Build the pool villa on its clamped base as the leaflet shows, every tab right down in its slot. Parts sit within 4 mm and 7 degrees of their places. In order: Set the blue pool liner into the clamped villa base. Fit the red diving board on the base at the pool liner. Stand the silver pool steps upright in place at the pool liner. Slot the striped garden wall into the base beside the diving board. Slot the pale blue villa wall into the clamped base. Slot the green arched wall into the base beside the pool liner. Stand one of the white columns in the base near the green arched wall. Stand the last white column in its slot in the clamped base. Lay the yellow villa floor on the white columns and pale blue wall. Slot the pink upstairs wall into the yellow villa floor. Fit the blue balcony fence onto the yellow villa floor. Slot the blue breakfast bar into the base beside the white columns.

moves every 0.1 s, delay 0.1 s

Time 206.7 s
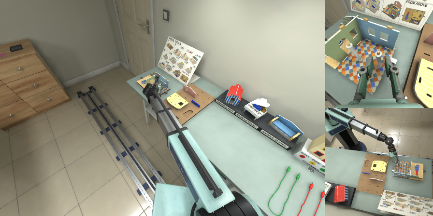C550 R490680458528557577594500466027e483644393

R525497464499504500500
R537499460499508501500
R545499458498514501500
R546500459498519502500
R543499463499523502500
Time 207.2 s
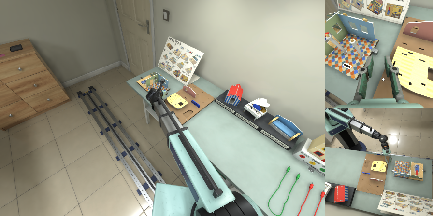C550 R502679443535559573590500457027e490643380

R540499465499525502500
R542499463499525501500
R545498459500523500500
R547498457500518500500
R545500459499512500500
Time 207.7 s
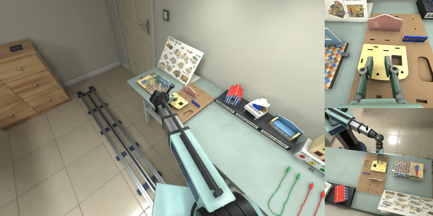C550 R519679427555560558571502430027e496641372

R536504470499508499500
R526507481
R515507491499503499500
R507504496499501500500
hold
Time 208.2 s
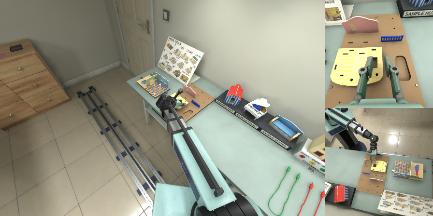C550 R532681417561560552564500424027e504642365

hold
hold
R503507502
R505514505
R507518506
R506516506
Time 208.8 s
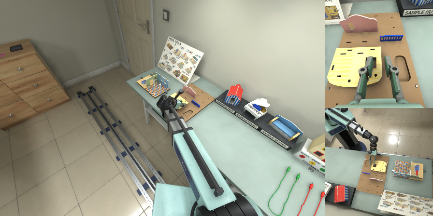C550 R533683418561561551564500424027e505644365

R504511503
hold
hold
hold
hold
R500500500500500500472
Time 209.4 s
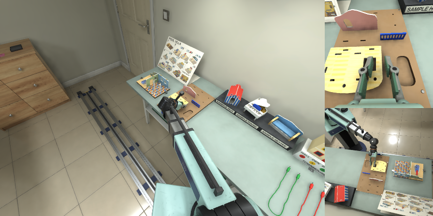C550 R534687419561561551564500424027e506647366

hold
hold
hold
hold
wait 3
R500492501
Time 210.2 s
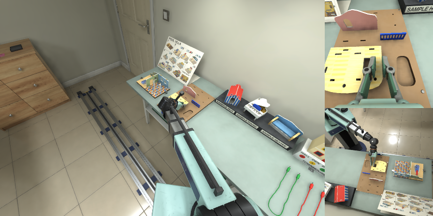C550 R534687419561561551565500424014e506647366

R499482502
R493469509
R487461517
R477457530
R471457539
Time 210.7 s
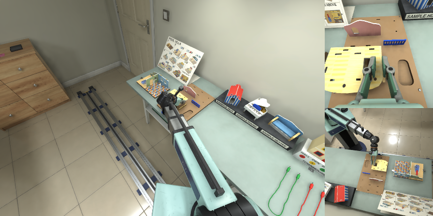C550 R531677422561561551564500424014e505640369

R465461547
R461465551
R459471554
R458477555
R457484556
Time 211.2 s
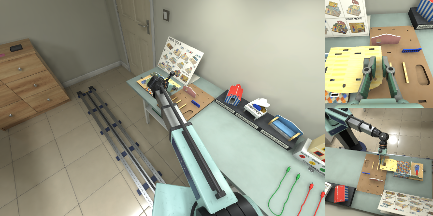C550 R517662442561561551564500423014e492628387

R458491555
R462501551
R466511545
R476519531
R486522518
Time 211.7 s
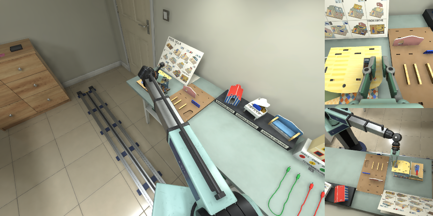C550 R501662463561561551564500423014e477626409

R495517508
hold
hold
hold
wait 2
R499501500
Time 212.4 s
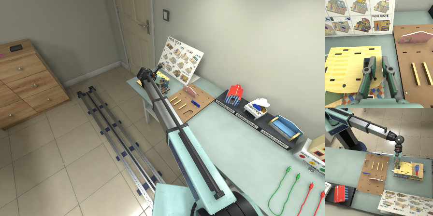C550 R499667466561561551564500424014e474631414

R499502500
R499504500
R500505500
R500506500
R500506500
R500505500
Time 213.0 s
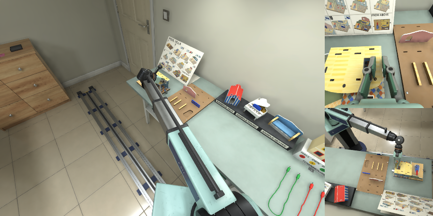C550 R499668466561561551565500424014e474632414

hold
R500502499
hold
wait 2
R500502500500500500514
hold
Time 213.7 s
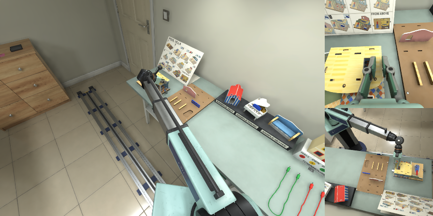C550 R499669466561561551565500424014e474633414

hold
hold
hold
hold
R497492498500500500496
R496485495
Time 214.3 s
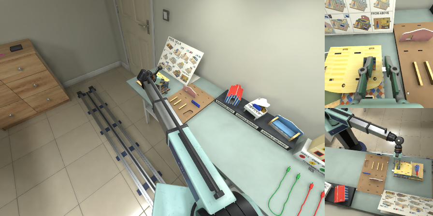C550 R499670466561561551565500424028e474634414

R500483494503498499500
R507488495505496499500
R513494497509493498500
R516497498512489496500
R518499499514486495500
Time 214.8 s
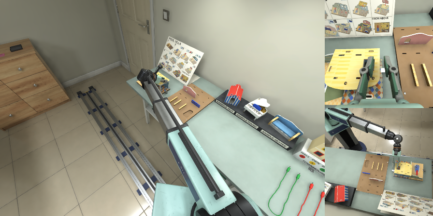C550 R500665464559558556567503426024e476631409

R519501499515483495500
R519502499514481495500
R520501499514480495500
R521502499513480494500
R521502499512479494500
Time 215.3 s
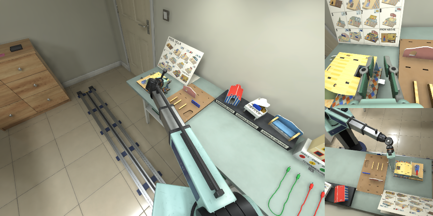C550 R508665464547540578583511445024e489639396

R521502499510478494500
R521502498509477494500
R522502498507477495500
R522503498506477495500
R523503498504476495500
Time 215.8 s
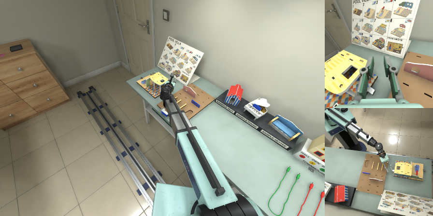C550 R516666464523525594596509474024e509647386

R523504497502476494500
R524503497501476494500
R524503496499476494500
R524503497497476495500
R524504496495476495500
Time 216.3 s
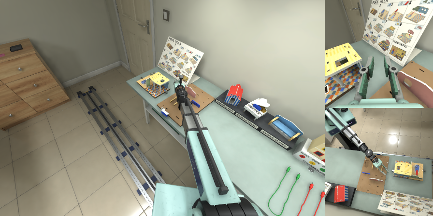C550 R526667463492521598600502507024e532650383

R524504496493477494500
R524504496491477494500
R523505496490478493500
R523505496488479493500
R522504496487480493500
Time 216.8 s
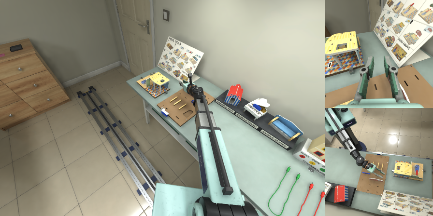C550 R536668461464531588592496539024e554646387

R522504496487481494500
R521504496487484494500
R521505497488487495500
R518508497491491496500
R514511498494495498500
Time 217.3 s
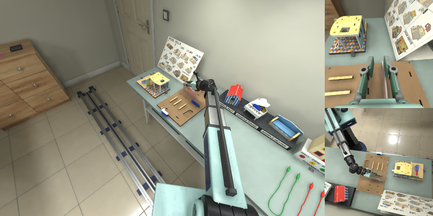C550 R544670460448549569579498561024e569639396

R509509499
hold
hold
hold
hold
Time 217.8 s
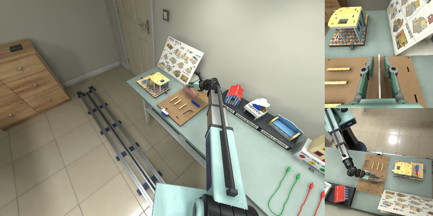C550 R548673459445554564576500565024e574640399

R500508500
R500516500
R500521500
R500522500
R500520500
R500518500
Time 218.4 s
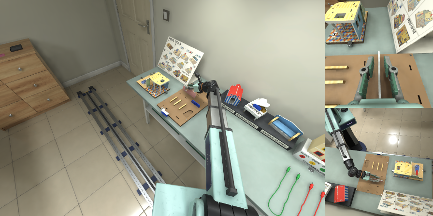C550 R548679459445554564576500565024e574645399

R500513500
hold
hold
hold
hold
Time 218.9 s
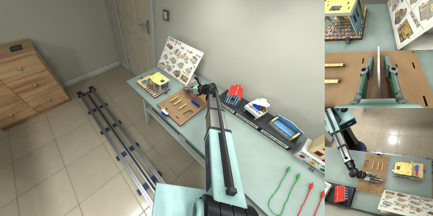C550 R548684459446554564576500565024e574649399

R500500500500500500476
hold
hold
hold
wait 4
R500492500
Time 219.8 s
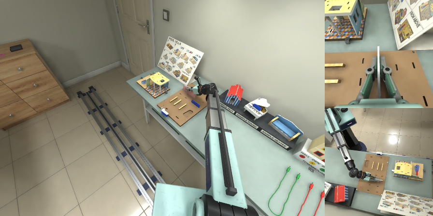C550 R548684459446554564576500565003e574649399

R499484501
R492476504
R483472508
R470469515
R460466520
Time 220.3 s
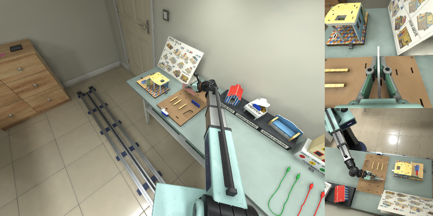C550 R546677460446554564576500565003e572643400

R452466524
R448466526
R446467526
R445468527
R444471527
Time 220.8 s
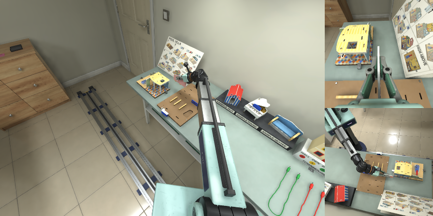C550 R525662471446554564576500565003e556631408

R443473528
R442477528
R442482528500501501500
R448493526
R456504522
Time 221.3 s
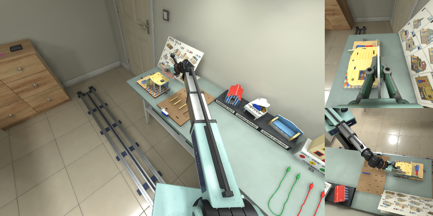C550 R502653482446554565577500564003e536622420

R470513515
R482517508
R492514503
R497508501
hold
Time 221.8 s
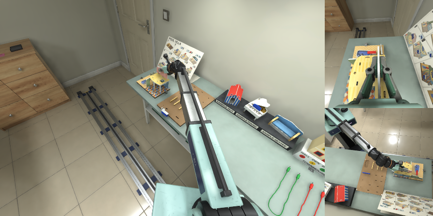C550 R492657487446553565577500564003e525626426

hold
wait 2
R501501500
R501503500
R500505500
R500506500
